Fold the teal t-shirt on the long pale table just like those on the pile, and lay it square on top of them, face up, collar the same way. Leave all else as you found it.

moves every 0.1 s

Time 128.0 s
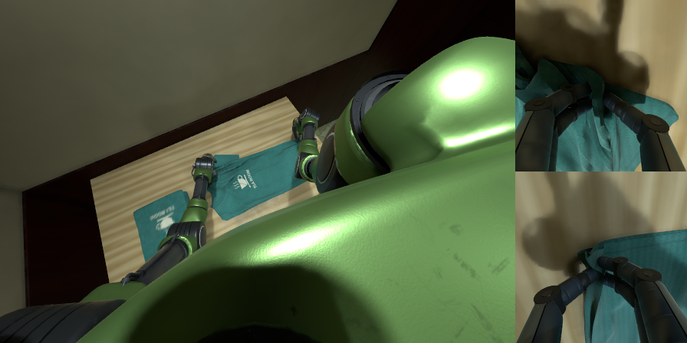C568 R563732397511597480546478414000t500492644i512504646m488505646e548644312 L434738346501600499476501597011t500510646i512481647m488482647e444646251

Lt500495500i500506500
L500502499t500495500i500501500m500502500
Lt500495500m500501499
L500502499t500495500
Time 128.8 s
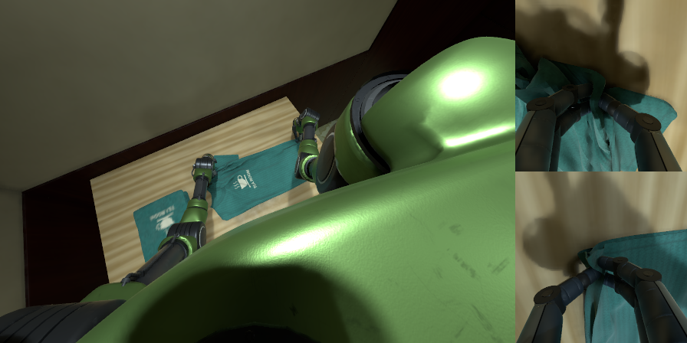C568 R563731396511597480546477414000t500492644i512504646m488505646e548644312 L434738346500600499475501597000t500503645i512484646m488487646e444646251

L500502499
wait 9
Lt500493496i500509497m500508497
Lt500488493i500513496m500512496
Lt500487492m500512495
L499501500t500487493
L499500500
L499498501
L500496502
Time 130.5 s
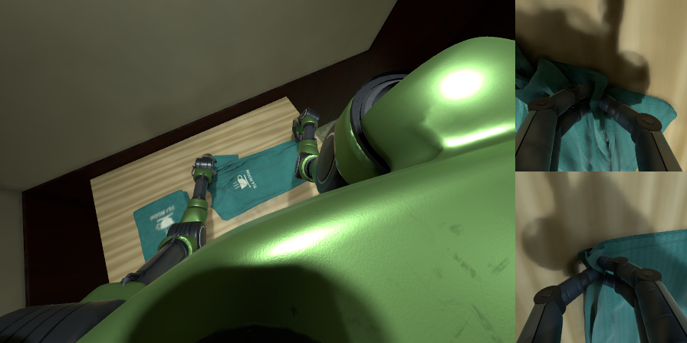C568 R563732396511597480546477414000t500492644i512504646m488505646e548644312 L434738346501600499475501597000t500502644i512484646m488488646e444646251

L500494503
L500493504i500513495
L500492505
L500492506
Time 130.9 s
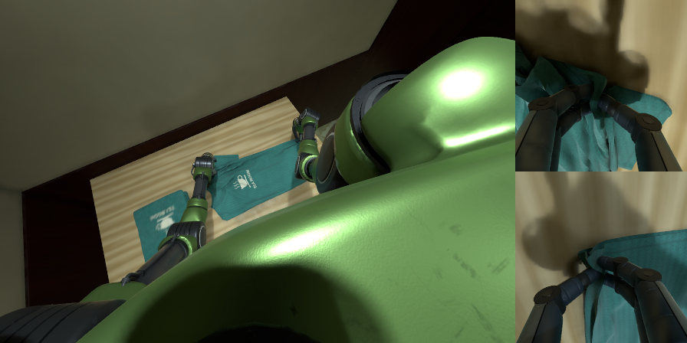C568 R563731396511597480546477414000t500492644i512504646m488505646e548645312 L434736347501600499475501597000t500502644i512484647m488488646e445646251

L499493507
L499493509
L499493510
L499493512
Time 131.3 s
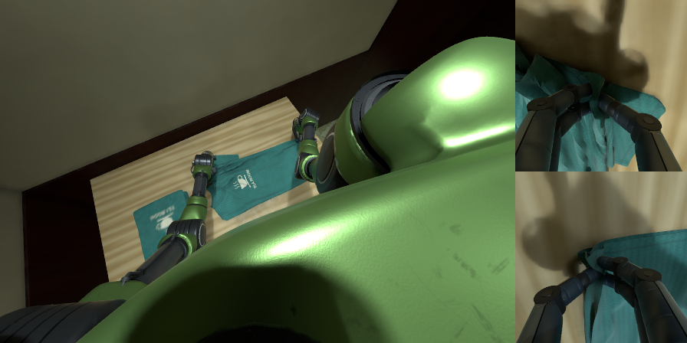C568 R563731396511597480546477414000t500492644i512504646m488505646e548644312 L434735349500600499475502597000t500502644i512482647m488488646e444645253

L499493513
L498493514
L498492516
L498491519
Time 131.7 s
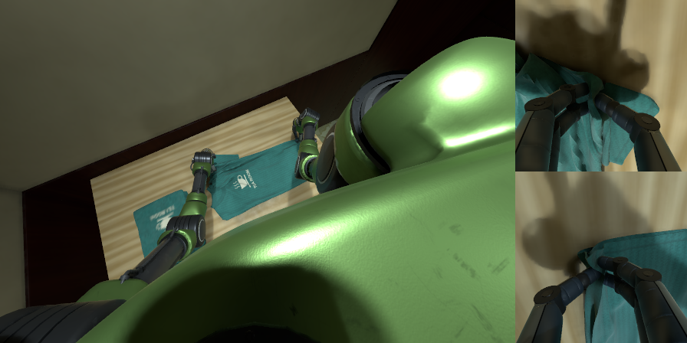C568 R563731397511597480546478414000t500492644i512504646m488505646e548644313 L433734352500600498475502597000t500499643i512478648m488486646e444644257

L499492519
L499493515t500492495
Lm500515494
hold
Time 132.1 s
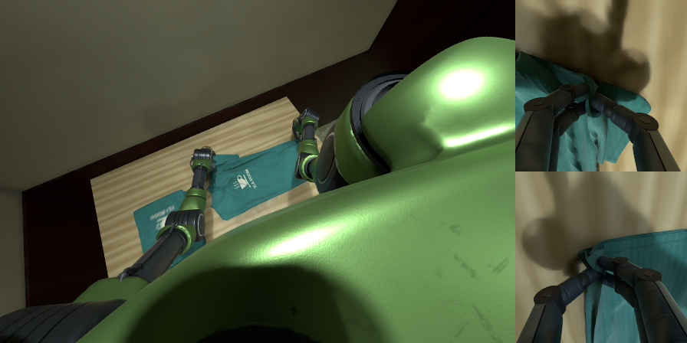C568 R563731397511597480546477414000t500492644i512504646m488505646e548644312 L433733355500600497475503597000t500497641i512478648m488484647e444642260

hold
hold
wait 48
L501494504
L500494500
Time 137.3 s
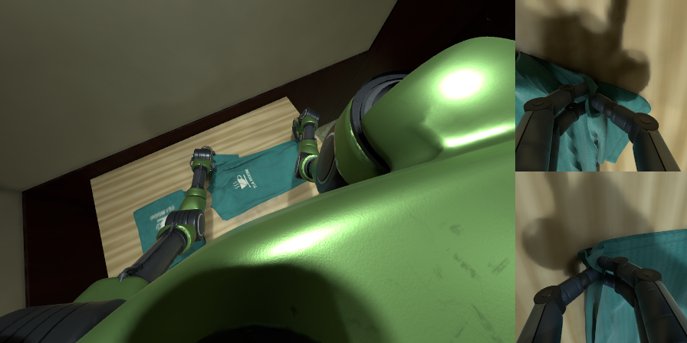C568 R563731397511597480546477414000t500492644i512504646m488505646e548644313 L433733355500600498475502597000t500497641i512478648m488484647e444642260

L500495497
L500496495
L501496494
L501496494
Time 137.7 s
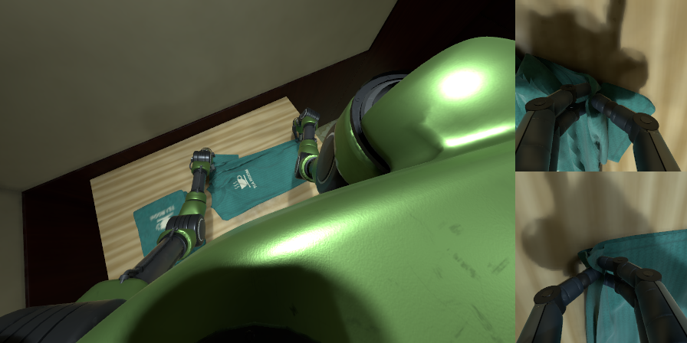C568 R563732396511597480546477414000t500492644i512504646m488505646e548644312 L433733352501600499475502597000t500497641i512480648m488484647e444644256

L502496494
L503495494
L503493494
L503492493
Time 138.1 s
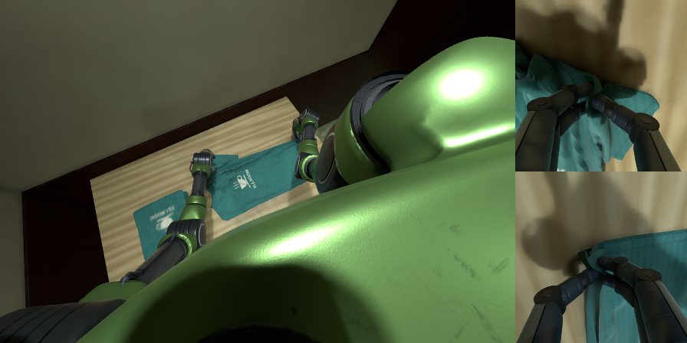C568 R563732396511597480546477414000t500492644i512504646m488505646e548644312 L434732349501600499475501597000t500497641i512482647m488485647e444646252

L503490493
L503490493
L503490493
L503489493
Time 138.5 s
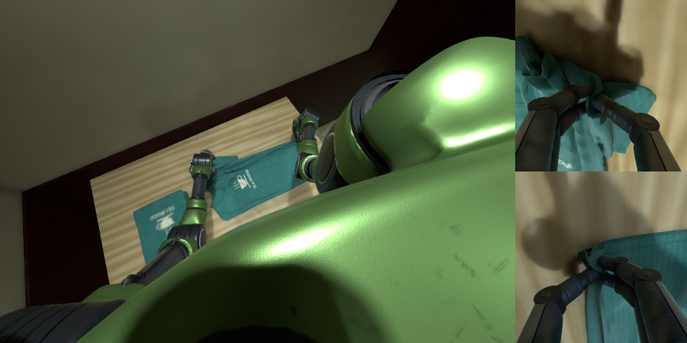C568 R563732396511597480546477414000t500492644i512504646m488505646e548644312 L435729347501600499475501597000t500497641i512483647m488485647e445647248

Rt500526484 L504490492
L504490492
L505490492
L505491491
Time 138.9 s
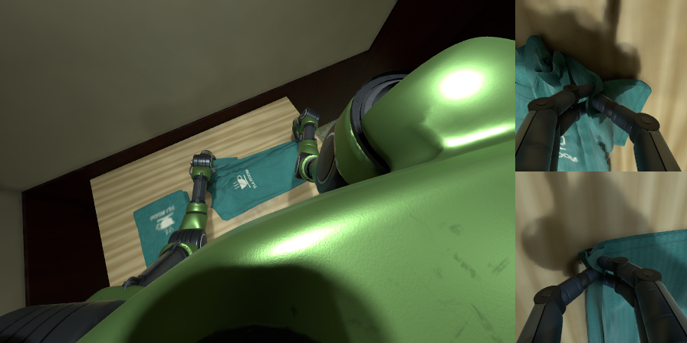C568 R563732396511597480546477414000t500492644i512504646m488505646e548644312 L436726345501600499475501597000t500498641i512483647m488485647e445648244

L505491491
L505491491
L504492490
L504492491
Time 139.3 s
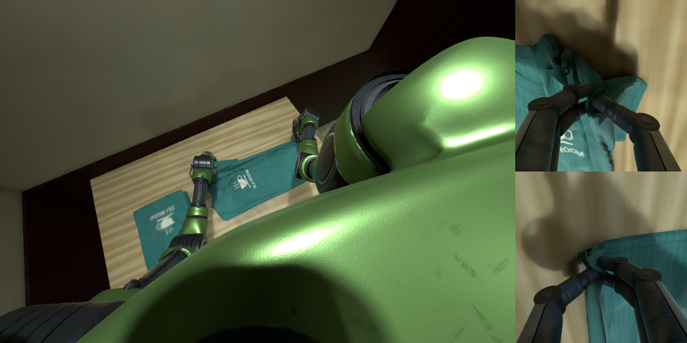C568 R563732396511597480546477414000t500492644i512504646m488505646e548644312 L438723342500600499475501597000t500498641i512483647m488485647e446649240

L504493491
L504495491
L504495491
L504495492
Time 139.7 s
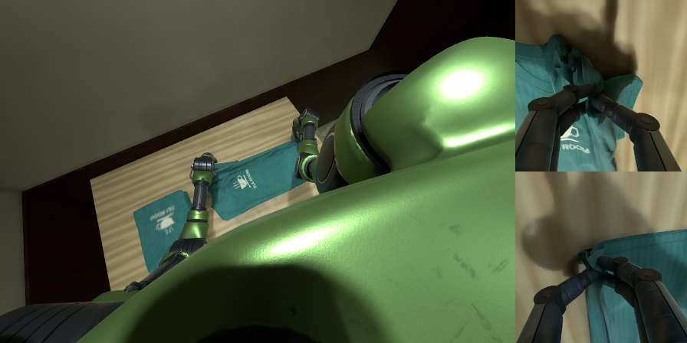C568 R563732396511597480546477414000t500492644i512504646m488505646e548644312 L439722339501600500475501597000t500498641i512484647m488485647e446650237

L504496491
L504497491
hold
hold
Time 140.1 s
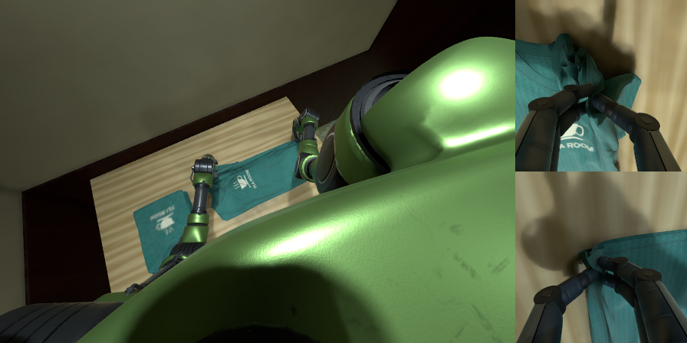C568 R563732396511597480546477414000t500492644i512504646m488505646e548644312 L440721336500600500475501597000t500498641i512484647m488485647e447650234

hold
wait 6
L500497499
L501496499
L501495499
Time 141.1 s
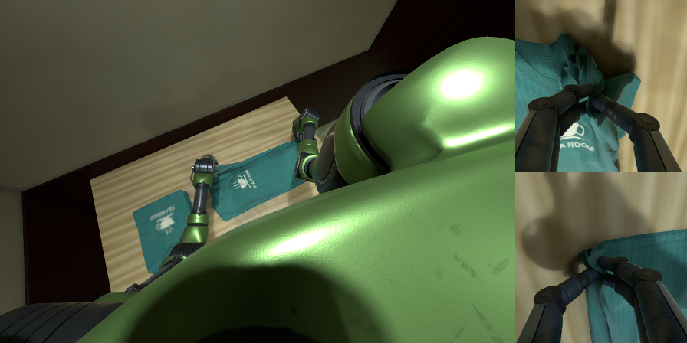C568 R563732396511597480546477414000t500492644i512504646m488505646e548644312 L441721336501600499475501597000t500498641i512484647m488485647e447651234

L502494500
L501493500
L502493500
L502493500
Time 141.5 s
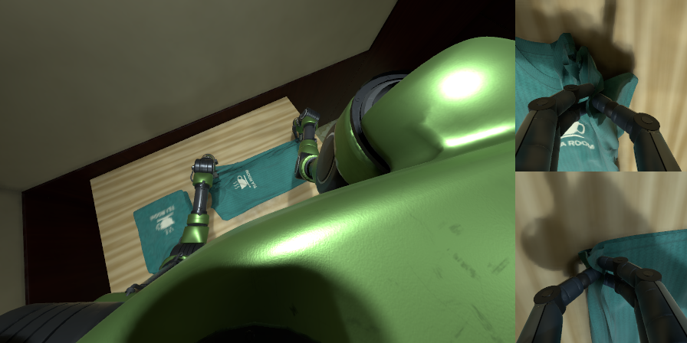C568 R563732396511597480546477414000t500492644i512504646m488505646e549644312 L441720336500600499476501597000t500498641i512484647m488485647e447651234

L502492501
L502492501
L502491501
L502491501
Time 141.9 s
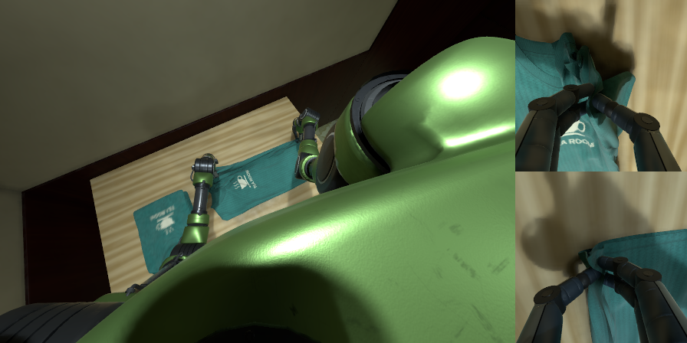C568 R563731396511597480546477414000t500492644i512504646m488505646e549644312 L441719336500600499476501597000t500498641i512483647m488485647e447651234

L502490502
L503490502
L503489503
L503489503
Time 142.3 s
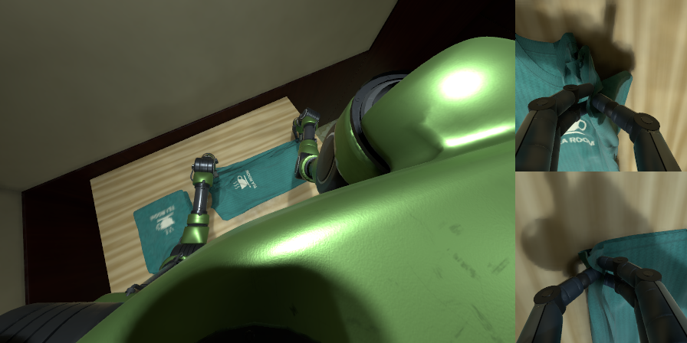C568 R563731396511597480546477414000t500492644i512504646m488505646e549644312 L442717336500600499476501597000t500498642i512483648m488485647e447651234

L503488503
L503490501
L503490502
L503491501
